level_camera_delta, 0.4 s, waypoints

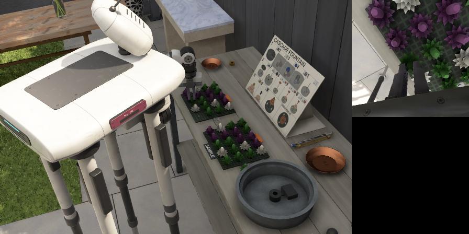R -34 1077 1580, 0 100 0, 100 0 -1, 12. Base. Camera 1959, -6 60 80, 99 10 0

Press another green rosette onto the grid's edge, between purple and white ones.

R500522500500500500488 B500500500
